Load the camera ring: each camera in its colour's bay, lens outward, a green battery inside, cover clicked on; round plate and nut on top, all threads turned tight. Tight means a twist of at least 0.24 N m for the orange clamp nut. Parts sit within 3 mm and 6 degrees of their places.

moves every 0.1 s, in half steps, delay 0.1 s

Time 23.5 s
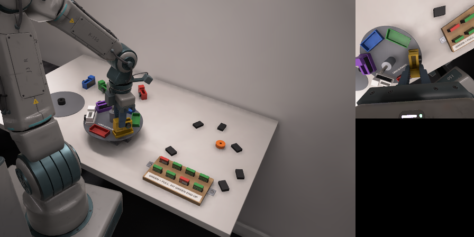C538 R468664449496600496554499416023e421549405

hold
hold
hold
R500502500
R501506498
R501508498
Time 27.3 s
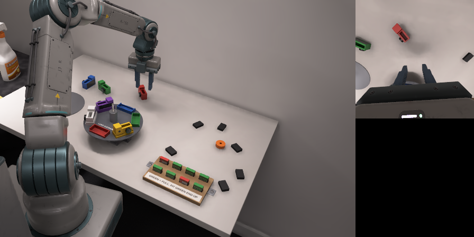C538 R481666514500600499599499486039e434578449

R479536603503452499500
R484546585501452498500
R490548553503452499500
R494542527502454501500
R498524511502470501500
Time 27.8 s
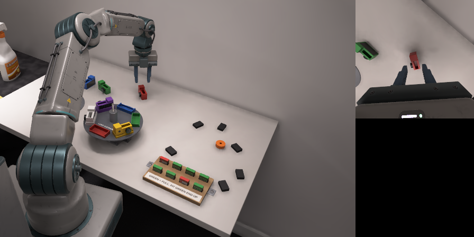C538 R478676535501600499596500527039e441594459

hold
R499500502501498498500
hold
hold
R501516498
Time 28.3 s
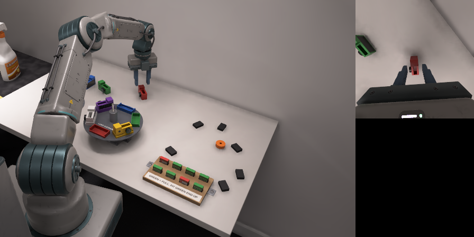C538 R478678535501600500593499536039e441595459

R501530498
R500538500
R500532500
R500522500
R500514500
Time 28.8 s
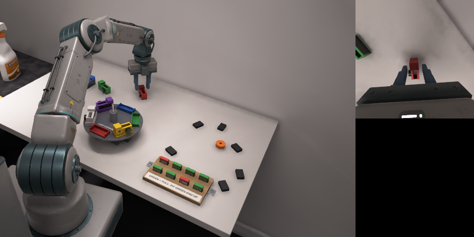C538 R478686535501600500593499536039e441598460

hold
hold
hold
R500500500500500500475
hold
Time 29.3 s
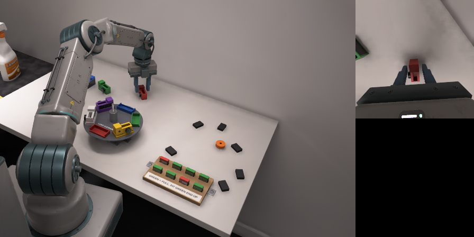C538 R478686535501600500593499536037e441598461

hold
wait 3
R498482496
R495464490
R489444472500492500500e480452475
R485436450498484499500e471432463
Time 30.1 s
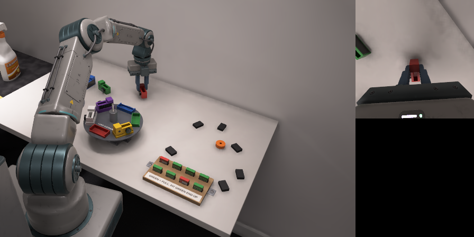C538 R477682534501600500593499536023e439593458

R479424429498480499500e467410444
R472420413497478501500e467400429
R469422404497478501500e469400419
R467428399498480499500e472406411
R467432396498480499500e478412405
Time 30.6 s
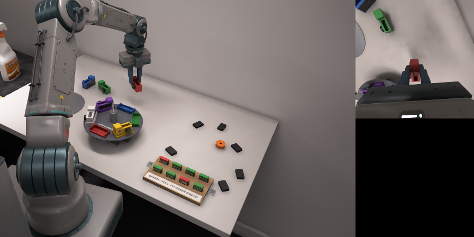C538 R470663515501600499585499553023e431569440

R466438393498478499500
R466444393497478498500
R464452389496480500500
R463460386496480500500
R464468382498480499500
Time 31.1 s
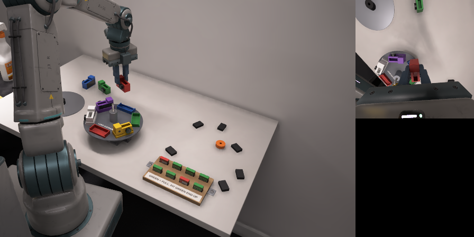C538 R460648485502600498573500568023e430550412

R463482379498478499500
R462496381498478499500
R464524389497480498500
R468550401497480498500
R476570430498480499500
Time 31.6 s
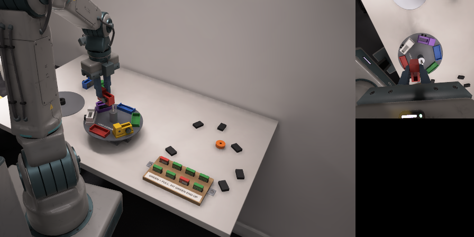C538 R451649459504600498561500580023e439542386

R486576458498478499500
R495562482498480499500
R497542493498480499500
R499522497
R500512500
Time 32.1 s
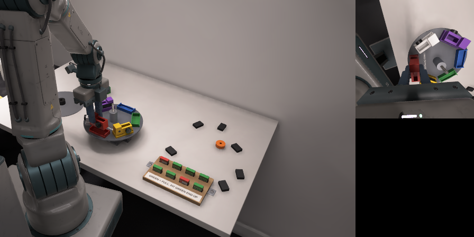C538 R448664451505600497545500589023e436543391

hold
R499502502
R500500500
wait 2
R500502500
R500504500501498498500
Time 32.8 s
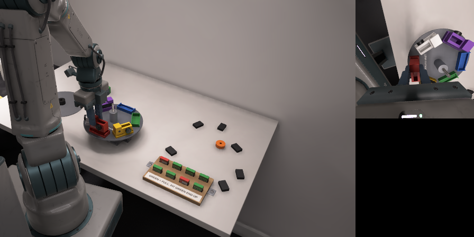C538 R448665451505600497545500589023e436543392

R500506500
R500508500500500500500
R500508500
R501508503501500503500
R501510503503500507500
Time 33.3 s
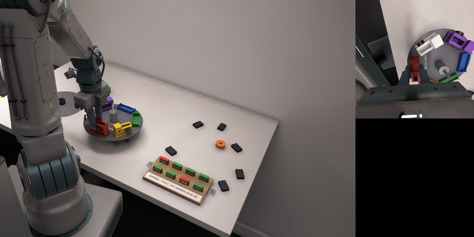C538 R448667451505600498545500590023e435543393

R503514499505500508500
R503514499503500507500
R501510498
hold
hold
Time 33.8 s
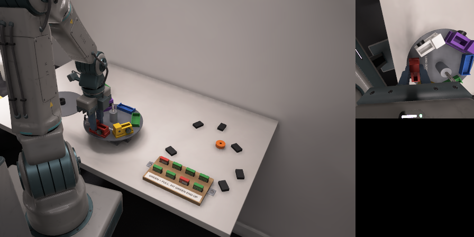C538 R448669451501600499545500589023e435544395

hold
R500500500500500500512
hold
hold
hold
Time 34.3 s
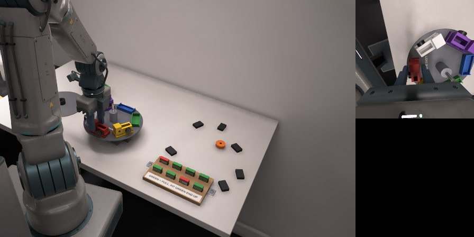C538 R448670451501600499545500590035e435544395

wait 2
R502482501
R501464503
R495446518
R486442541500504500500
R476458575500520500500e471508527
R468480598500538500504
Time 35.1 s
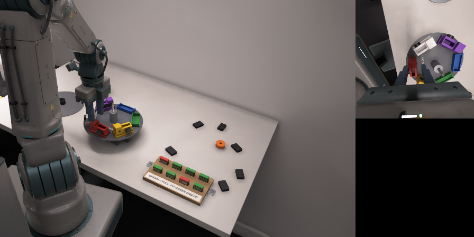C538 R447659456500600500547500588035e436543392

R463502614500548500500
R464514617500552500500
R466520613502552501500
R463520614502550501500
R464520612502550501500e446560589
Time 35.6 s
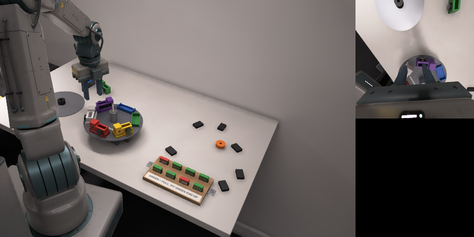C538 R438660485501600500579500562039e421554416

R466520613500550500500
R464520612500552500500
R466520613502552501500
R466520613502552501500
R466522613503550499500
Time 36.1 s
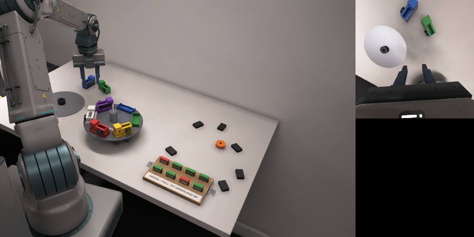C538 R430666513501600499598500521039e411573438

R466524613501550498500
R468526610502550501500e497610579
R470530602502552501500
R474534590502552501500
R484536563500550500500
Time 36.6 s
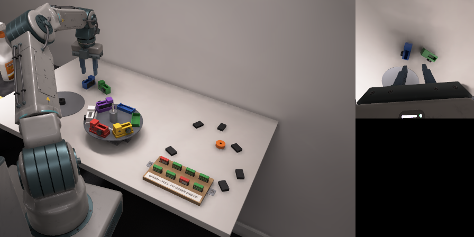C538 R422672541501600499597499477039e412600457

R494534536502546501500
R498520515503530499500
hold
R501500503500502500500
hold
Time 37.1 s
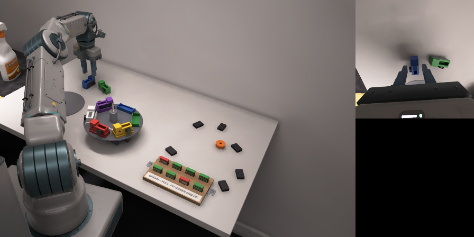C538 R420678548501600500588499452039e414608461

hold
hold
R501514498
R501530498
R500538500
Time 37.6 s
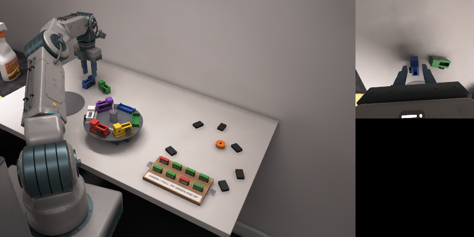C538 R420681548501600500588499452039e414609461

R500532500
R500524500
R500514500
hold
hold
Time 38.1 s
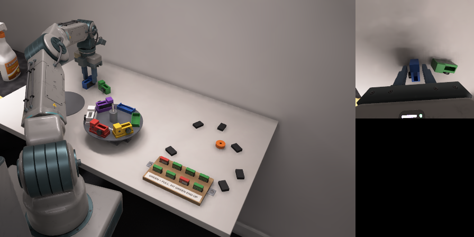C538 R420686548501600500588499452039e414612461

R501500498500500500475
hold
hold
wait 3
R502482501
R504462498500504500500
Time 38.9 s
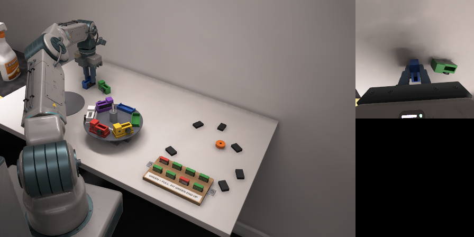C538 R420684548501600500588499452023e414611461

R516438489500520500500
R531428477499538502500
R554430463499548502500
R573442449499552502500e495426466
R588458440497552501500e497434467
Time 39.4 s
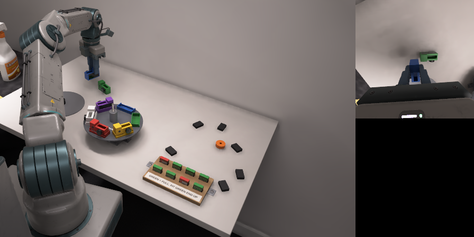C538 R430670541500600500569500427023e414597456

R592472433497550501500e500440467
R592482430499550502500e503444466
R586484424499550502500
R579484417499550502500
R571484410497550501500
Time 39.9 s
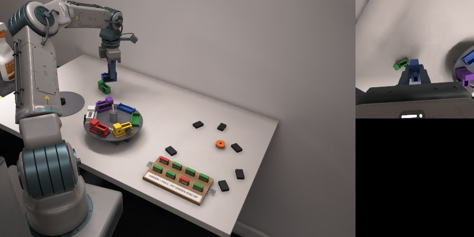C538 R452664522498600499531500405023e414582447

R564484403497552501500
R558486402499552502500e493452455
R550488399499550502500e491456454
R547490397499550502500e493458455
R540498404499550502500
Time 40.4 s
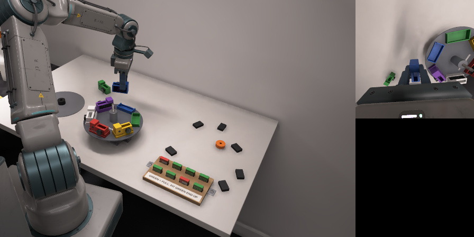C538 R467661494496600501482500402023e413569435

R534506417499550502500
R524516444497542501500
R515518469498532499500
R506516487500518500500
R500510496
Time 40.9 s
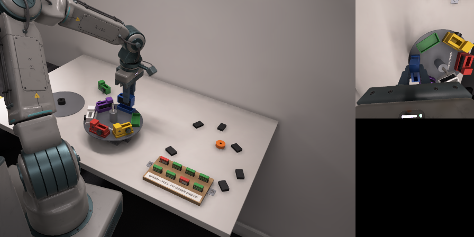C538 R471664483496600502455500411023e412567432

R501506498
hold
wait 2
R500500500
R501502498
R501506498
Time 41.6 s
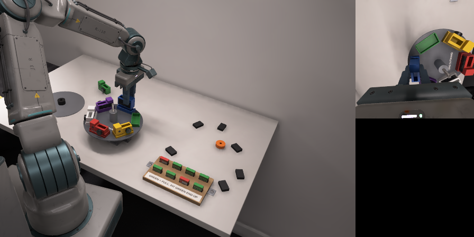C538 R471665483496600502455500411023e412567432

R501508498
R501508498
R502506497499500497500
R501510498497500493500
R499514502495500490500
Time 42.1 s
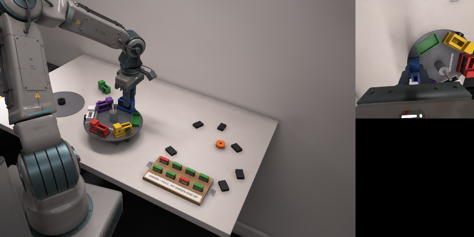C538 R471667482497600502455500411023e412568433

R499514502
R499510502
hold
R500502500
hold
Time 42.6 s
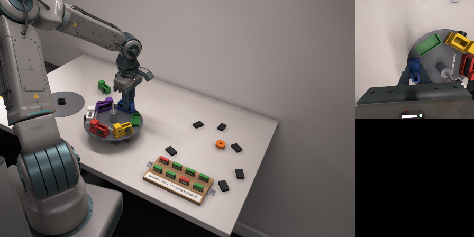C538 R471669483501600499455500411023e410570434

hold
R500500500500500500512
hold
hold
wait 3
R500482500
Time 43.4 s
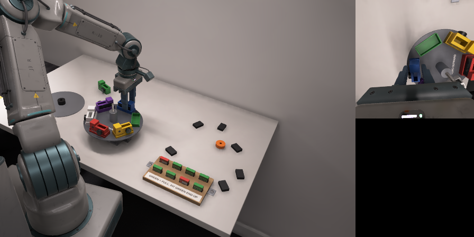C538 R471670483501600499455500411035e410570434

R499464502e494492487
R486448517
R471450541500502500500
R453462574500506500500
R440482594500512500504
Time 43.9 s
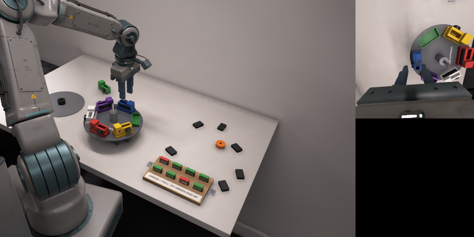C538 R466659491501600500454500411035e407570432

R431500605500514500500
R430512607500514500500
R432522606500514500500e487570554
R432530606502514501500e492574554
R433540602502514501500e499578554
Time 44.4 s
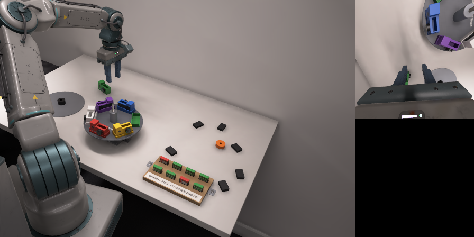C538 R447663521501600499442500419039e403585445

R435544598502514501500
R444552588500514500500
R454554573502514501500
R472550548502514501500
R484540528502514501500
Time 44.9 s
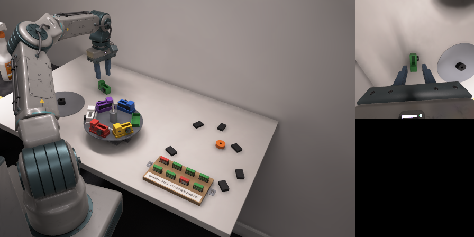C538 R436675538501600499433500425039e407603456

R495524511
hold
hold
hold
hold
R500516500
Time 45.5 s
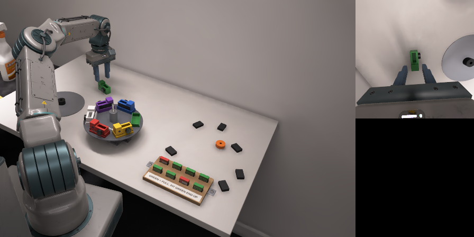C538 R435678539501600500431500428039e407606457

R500532500
R500538500
R500532500
R501522498
R502514501
